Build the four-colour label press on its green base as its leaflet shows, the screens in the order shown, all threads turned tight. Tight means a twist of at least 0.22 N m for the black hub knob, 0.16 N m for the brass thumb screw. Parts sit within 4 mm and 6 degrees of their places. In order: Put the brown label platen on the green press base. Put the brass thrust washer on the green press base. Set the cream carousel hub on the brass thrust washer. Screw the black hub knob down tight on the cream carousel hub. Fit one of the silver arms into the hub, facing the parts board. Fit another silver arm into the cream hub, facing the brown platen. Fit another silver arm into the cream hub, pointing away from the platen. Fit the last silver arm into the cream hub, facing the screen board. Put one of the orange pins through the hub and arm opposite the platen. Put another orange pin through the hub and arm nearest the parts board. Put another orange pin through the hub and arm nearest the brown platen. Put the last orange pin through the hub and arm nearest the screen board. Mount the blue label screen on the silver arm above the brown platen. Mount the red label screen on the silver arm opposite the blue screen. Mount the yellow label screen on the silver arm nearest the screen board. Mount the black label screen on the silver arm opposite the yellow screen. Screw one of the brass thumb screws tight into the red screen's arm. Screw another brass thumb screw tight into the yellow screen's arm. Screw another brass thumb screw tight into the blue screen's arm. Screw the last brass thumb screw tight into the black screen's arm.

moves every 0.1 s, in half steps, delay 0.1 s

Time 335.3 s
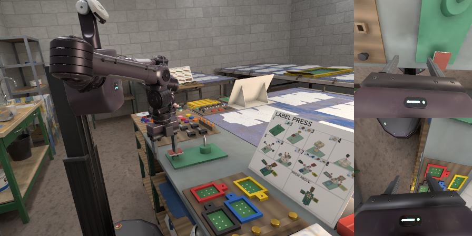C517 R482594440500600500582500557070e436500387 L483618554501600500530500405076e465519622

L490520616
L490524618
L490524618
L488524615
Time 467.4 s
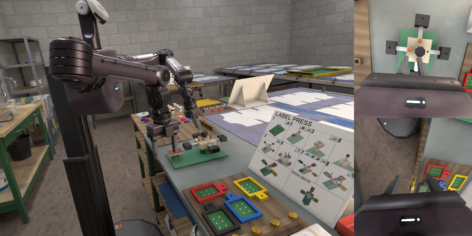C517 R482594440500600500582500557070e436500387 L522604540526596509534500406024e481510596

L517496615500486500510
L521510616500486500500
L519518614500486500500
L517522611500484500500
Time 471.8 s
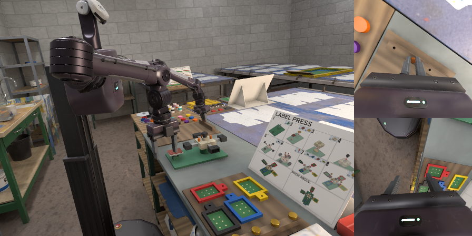C517 R482593440500600500582500557070e436500387 L540632646518597519574499433013e465525621

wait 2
L496482499
L496466499
L498446500
L497434494
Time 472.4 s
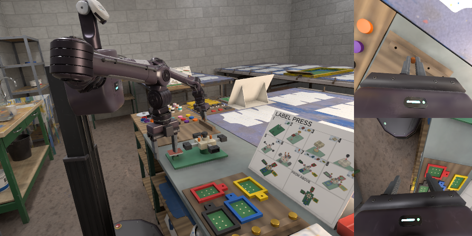C517 R482594440500600500582500557070e436500387 L540627646518596519574499433013e463523623

L495440477500496502500
L494456455500492502500e504474499
L494460425500486500500e507472495
L491458404500482500500
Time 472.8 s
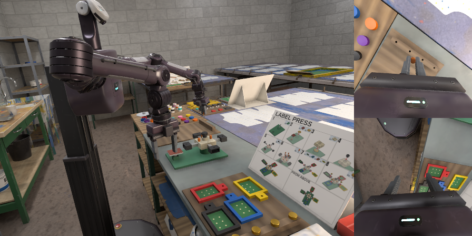C517 R482594440500600500582500557070e436500387 L540616639517597520577500436013e461516625

L488458393500480500500
L489460389500478500500
L489462389500478502500
L489462388500480502500
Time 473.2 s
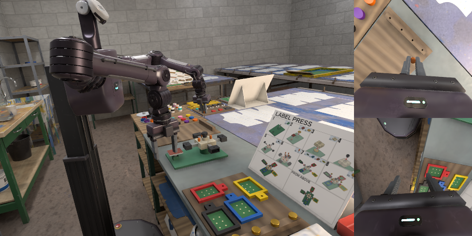C517 R482594440500600500582500557070e436500387 L538607615514596522586499449013e463511624

L489464388500478502500e543484449
L489468388500478500500e547468438
L489470388500478500500e546454426
L487472387500478500500e543452417
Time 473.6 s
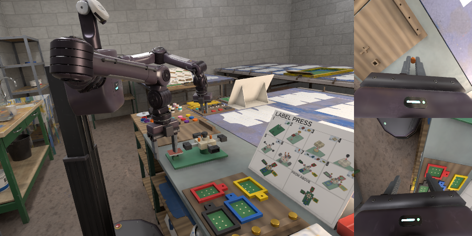C517 R482593440500600500582500557070e436500387 L536599590510596524593500464013e471507614

L487474387500478502500e538460412
L489476388500478502500e533464406
L489480388498478500500e529474401
L487486387498478500500e524484400
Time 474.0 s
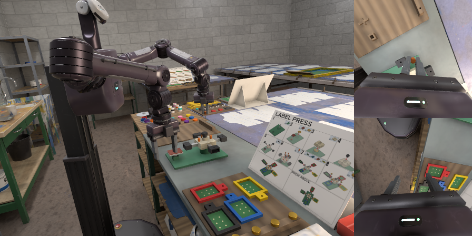C517 R482594440500600500582500557070e436500387 L534594565505596526598500480013e480497595

L487492387500478500500e519492392
L489502388500478500500e515508391
L488518391498480500500e512528397
L489538404498482500500
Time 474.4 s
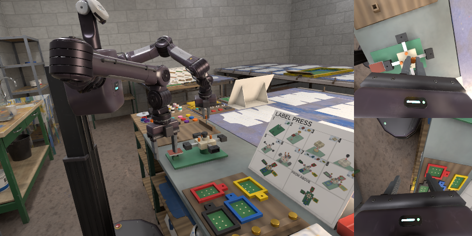C517 R482594440500600500582500557070e437500387 L532594536500597526600500499013e484497567

L492560436498488500500
L494572467498494500500
L497560492
L498538502500500498500
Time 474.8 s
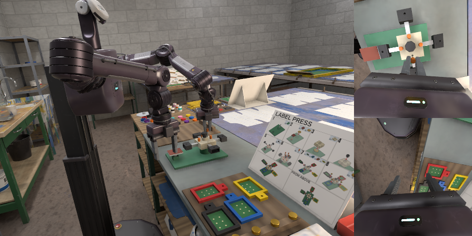C517 R482594440500600500582500557070e437500387 L531607526498597526600501505013e485506557

L497516504
hold
L496498501
hold
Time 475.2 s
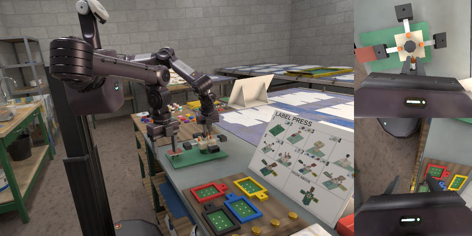C517 R482594440500600500582500557070e437500387 L531611526499597526600500505013e485509556

hold
hold
L497498506
L497498506
hold
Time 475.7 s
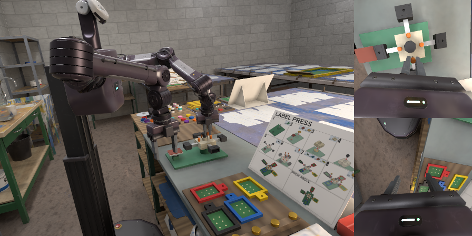C517 R482594440500600500582500557070e437500387 L531611526499597526600500505013e485509556

L497498504
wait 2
L496502503
L496506503502500500500
L496510501
L496512501
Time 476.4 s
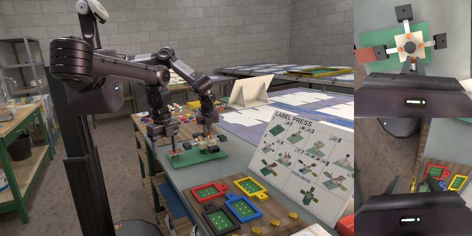C517 R482594440500600500582500557070e437500387 L531612527499596527600500505013e485510555

L497518504
L497524504
L498528502
L498528502
